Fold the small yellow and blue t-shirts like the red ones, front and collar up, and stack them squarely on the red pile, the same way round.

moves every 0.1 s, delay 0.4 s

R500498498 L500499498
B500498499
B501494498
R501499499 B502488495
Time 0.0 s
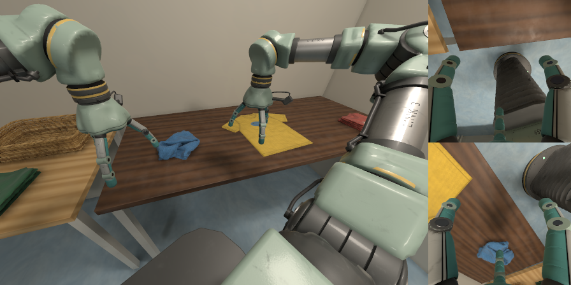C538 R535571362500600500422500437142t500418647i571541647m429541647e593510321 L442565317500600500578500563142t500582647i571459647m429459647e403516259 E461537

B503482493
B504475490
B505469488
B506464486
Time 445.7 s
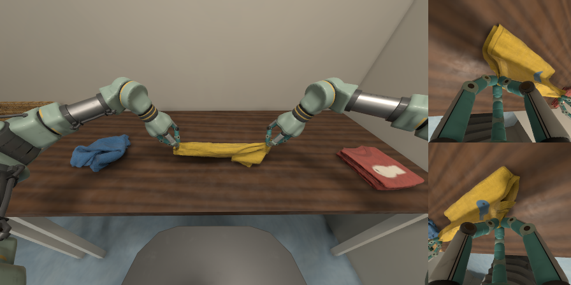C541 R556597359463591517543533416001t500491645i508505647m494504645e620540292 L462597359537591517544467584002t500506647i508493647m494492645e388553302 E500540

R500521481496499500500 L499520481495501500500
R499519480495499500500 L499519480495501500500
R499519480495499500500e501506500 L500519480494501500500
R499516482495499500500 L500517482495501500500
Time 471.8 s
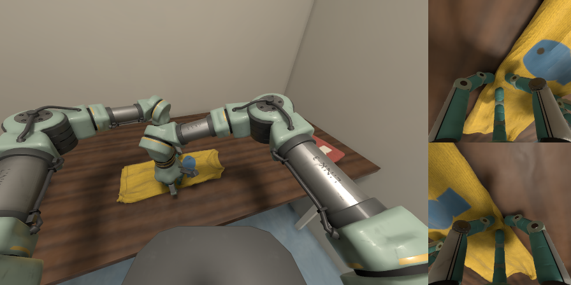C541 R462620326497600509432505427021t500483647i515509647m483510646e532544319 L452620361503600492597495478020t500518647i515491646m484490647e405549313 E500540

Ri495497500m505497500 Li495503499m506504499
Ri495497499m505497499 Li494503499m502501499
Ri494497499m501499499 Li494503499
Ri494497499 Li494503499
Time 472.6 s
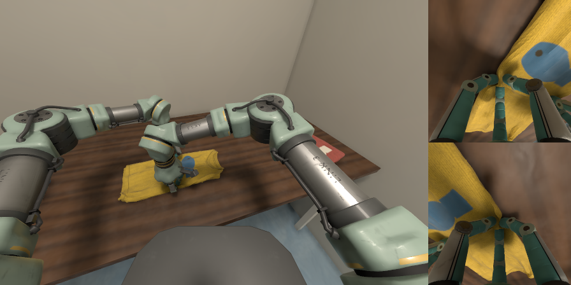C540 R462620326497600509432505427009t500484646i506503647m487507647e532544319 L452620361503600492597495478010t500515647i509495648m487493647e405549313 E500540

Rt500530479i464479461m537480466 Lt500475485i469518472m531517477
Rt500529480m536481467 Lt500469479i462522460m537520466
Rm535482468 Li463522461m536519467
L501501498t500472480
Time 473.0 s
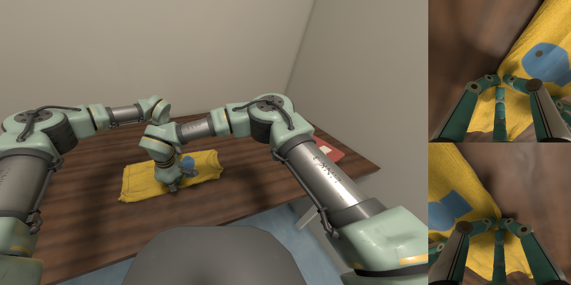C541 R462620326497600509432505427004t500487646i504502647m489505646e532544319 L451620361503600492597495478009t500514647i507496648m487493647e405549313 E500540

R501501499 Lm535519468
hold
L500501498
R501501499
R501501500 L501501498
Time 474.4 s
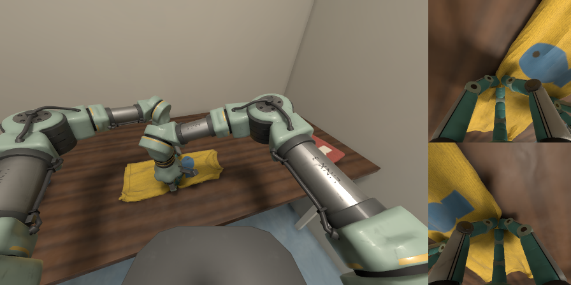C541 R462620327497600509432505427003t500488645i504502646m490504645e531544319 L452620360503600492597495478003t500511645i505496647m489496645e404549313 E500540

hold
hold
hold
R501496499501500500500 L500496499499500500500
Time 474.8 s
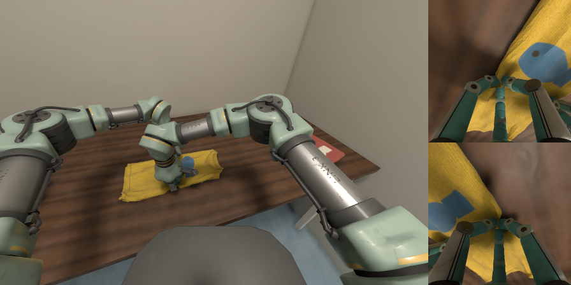C541 R462620327497600509432504427003t500488645i503502646m490504645e531544319 L452620360503600492597495478003t500511645i505496647m489496645e404549313 E500540

R501490499 L500490499498500500500
R501482498502500501500 L500481500497500500500
R501474498503500501500 L501474500
R502468497503500501500 L501468500498500499500
R502465497503500501500 L501465500498500499500
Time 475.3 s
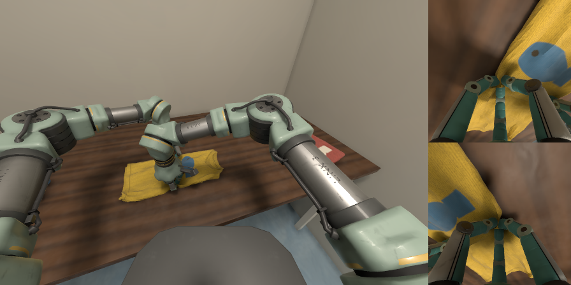C541 R462619327498600509432505427002t500488645i503502646m490504645e531543319 L452619360503600491597495478003t500511645i505496647m489496645e404549312 E500540

R501464497 L500463500497500499500
R501464498502500501500 L501463501
R501464498 L501464500498500500500
R501464498502499500500 L501464500498500500500
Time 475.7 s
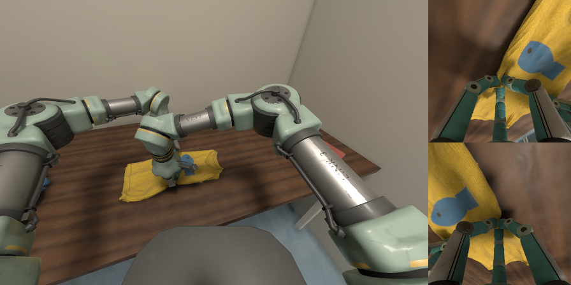C541 R462610327496599512431507427002t500488645i503502646m490504645e533536318 L452610360504599488597494478003t500511645i505496647m489496645e405543312 E500540

R501464498502500500500 L501464499
R501464498502500501500 L500464499498500499500
R502464498502500501500 L501464499
R502464498 L501464499
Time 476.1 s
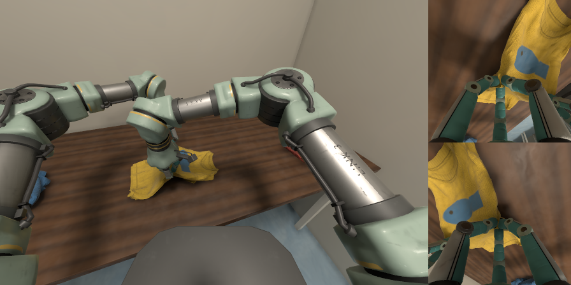C541 R462598326496599514432508427002t500488645i503502646m490504645e534528316 L452598360504599485597492478003t500511645i505496647m489496645e408536312 E500540

R502464497 L501464499499500500500
R501464497501500500500 L501463498498500500500
R501464497502500500500 L501463497
R501464497 L502464497
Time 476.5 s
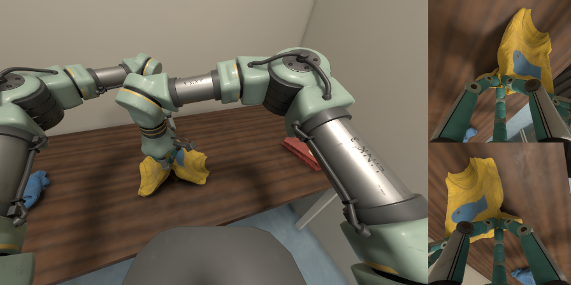C541 R462586326495598517432509428002t500488645i503502646m490504645e535520313 L452586361505598484597491478003t500511645i505496647m489496645e410529311 E500540

R502464497 L502464497499500500500
R502465497501500501500 L502465497
R502468497 L502467497499500500500
R502472497501500501500 L501472497
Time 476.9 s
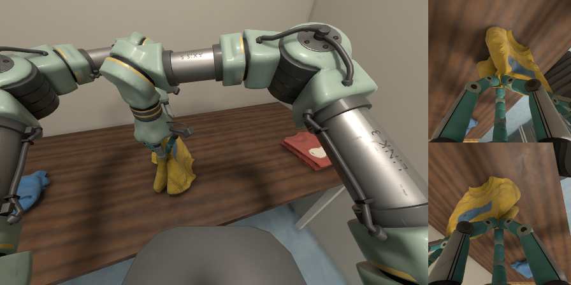C541 R462574326495598518432510428002t500488645i503502646m490504645e535513309 L452574360506598482597490479003t500511645i505496647m489496645e414521309 E500540

R501478497501500500500 L501478498
R501484497 L501484498
R501491498 L501491498
R501495499
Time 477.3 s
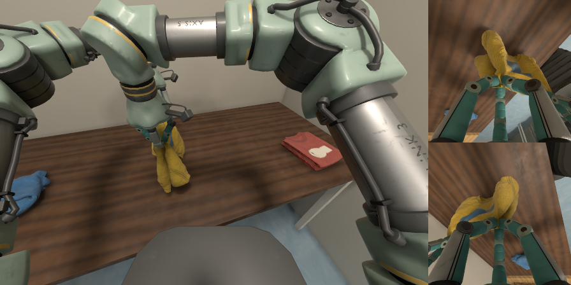C541 R462563325494598519432510428002t500488645i503502646m490504645e536507306 L452563360506598481597490479003t500511645i505496647m489496645e418515308 E500540

hold
hold
hold
hold
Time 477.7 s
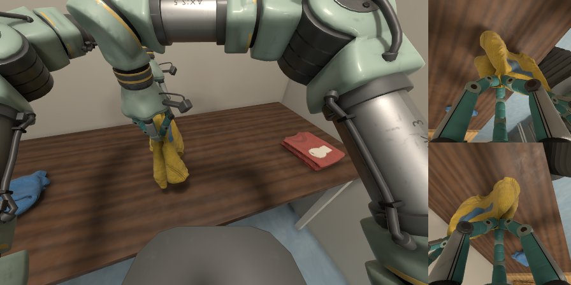C541 R463559325494598520432510428002t500488645i503502646m490504645e536504304 L452559360506598481597490479003t500511645i505496647m489496645e420513307 E500540

hold
hold
L501499497
hold
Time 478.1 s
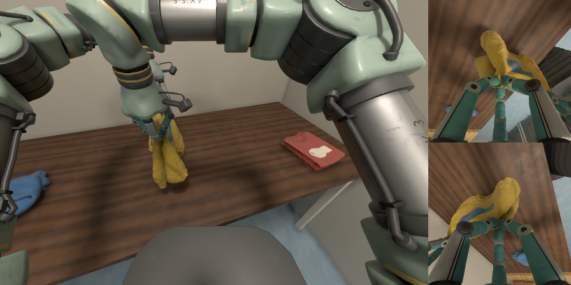C541 R463559325494598520432510428002t500488645i503502646m490504645e536504304 L452559360506598481597490479003t500511645i505496647m489496645e420513307 E500540

hold
hold
hold
hold
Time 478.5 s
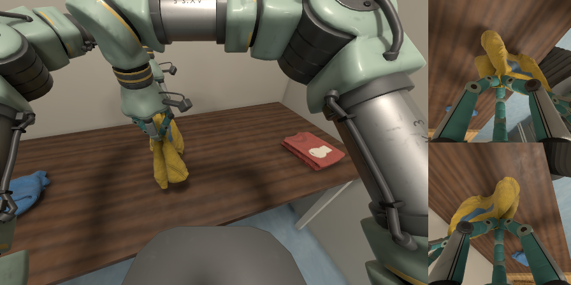C541 R462559325494598520432510428002t500488645i503502646m490504645e536504304 L452559359506598481597490479003t500511645i505496647m489496645e419513307 E500540

hold
hold
hold
hold
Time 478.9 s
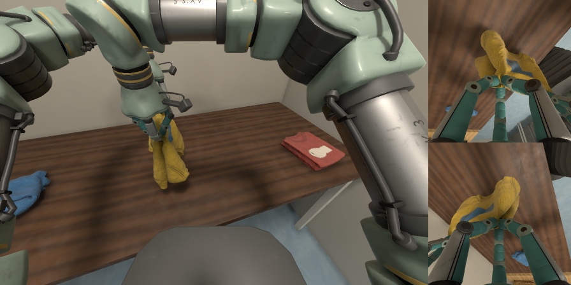C541 R462559325494598520432510428002t500488645i503502646m490504645e536504304 L452559359506598481597490479003t500511645i505496647m489496645e419513307 E500540

hold
hold
hold
R505498501501497499500 L502498500500497499500
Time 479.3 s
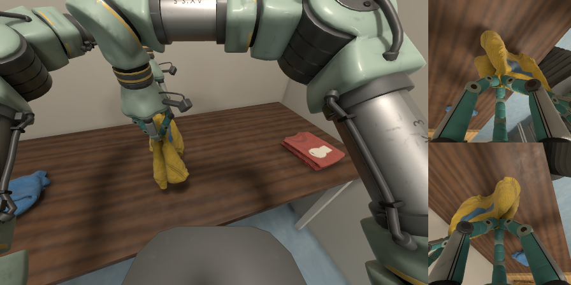C541 R462559325494598520432510428002t500488645i503502646m490504645e536504304 L452559359506598481597490479003t500511645i505496647m489496645e419513307 E500540

R508498504501494498500 L501498502501494498500
R513497509502491497500 L501497504502490496500
R517497513502488496500 L500497505503487496500
R520496516503485495500 L501497506503484495500
R522496517503484494500 L501496506504482495500
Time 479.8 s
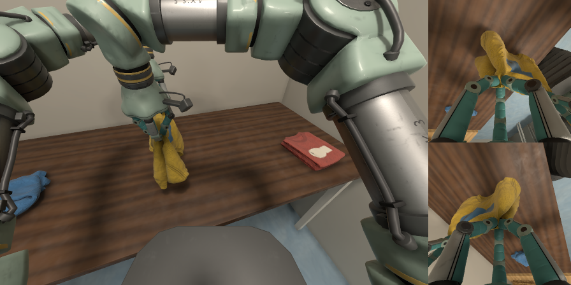C541 R463559326495598520434512426002t500488645i503502646m490504645e536504304 L452559360507598481598489481003t500511645i505496647m489496645e419513307 E500540

R522496518503483494500 L502496506504481494500
R522496519503483494500 L502496506504481494500
R521496519503483494500 L502496506504481494500
R521496520504483494500 L503496505505482495500
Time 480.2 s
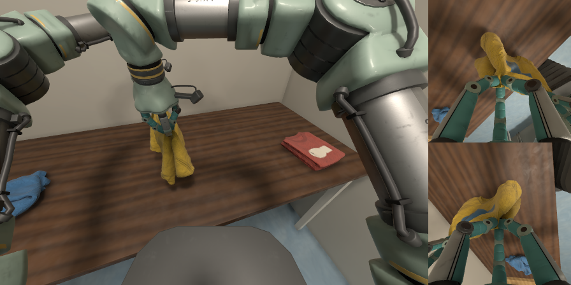C541 R469558331497597522447517417002t500488645i503501646m490504645e541503304 L452558363516598486599484498003t500511645i505496647m490496645e415515307 E500540

R521496520505483494500 L504496504506481495500
R520496521505482495500 L504496503506481496500
R520496521505482495500 L505496503506481496500
R519496522506483495500 L505496503506481496500e487511499
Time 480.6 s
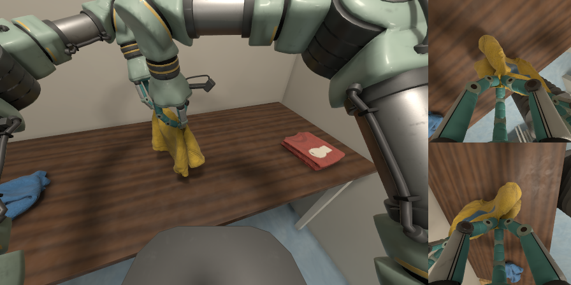C541 R477557338499597525467523409002t500488645i504501646m490504645e545502305 L453557365524597496595477519003t500511645i505496647m490496645e410517306 E500540

R519496522506483495500 L506496503506481496500
R519496522506483496500 L506496502506481496500
R518496522506483496500 L506496502506481497500
R518496523506483497500 L507496501506482497500
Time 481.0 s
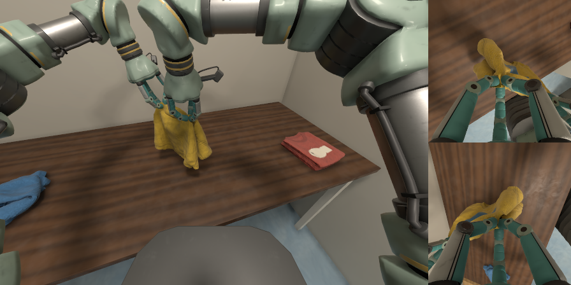C541 R483556346499595531488530405002t500488645i504501646m491504645e550502305 L454556367528595509588470538003t500511645i505496647m490496645e403520304 E500540

R517496523506482497500 L508496501507482498500
R517497523506482498500 L509496501507481498500
R516497524507483498500 L510496501507481499500
R516497524507483498500 L511496501507481499500
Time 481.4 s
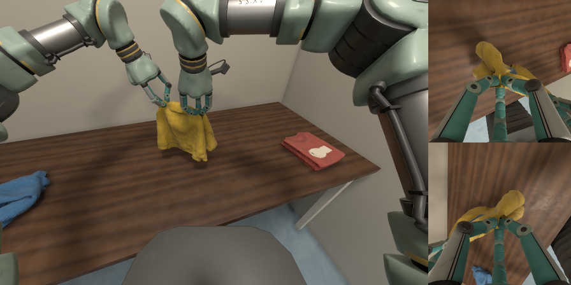C541 R489555354497593537509537407002t500488645i504501646m491504644e556503305 L456555369529593522576464554003t500511645i505496647m490496645e399523302 E500540

R516496524507483498500 L511496501507481499500
R515496524507483498500 L511496501507481499500
R514496524508483499500 L512496501507481500500
R513496524508483500500 L513496501507481501500
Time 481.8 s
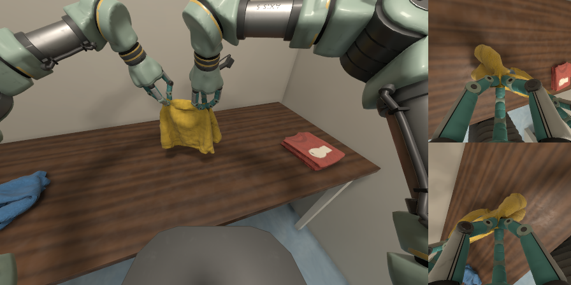C541 R494555363491590542529543414001t500488645i504501646m491504644e562505307 L458555370524590535562458567003t500511645i505496647m490496645e398523302 E500540

R513496524508482500500m533482470 L514496501507481501500
R512496524507482501500 L514496501507481501500
R512496525507483501500 L515496501507481502500
R511496525507483501500 L515496501507481502500
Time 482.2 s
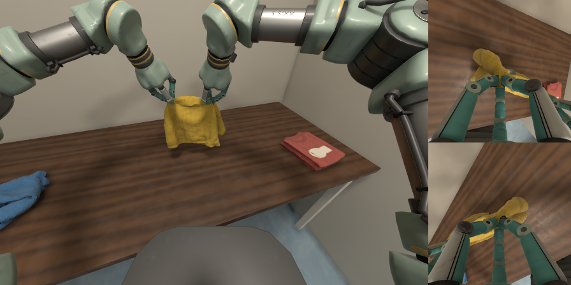C541 R498553372483587547546549426001t500488645i504501646m491504644e569508308 L462554371515587547545452575003t500511645i506497647m490496645e400521302 E500540

R510496524507483501500 L517496501507482502500
R510497524507483501500 L517496502507481502500
R509496523507483502500 L517496502507481503500
R508497523507482503500 L517496503507481504500
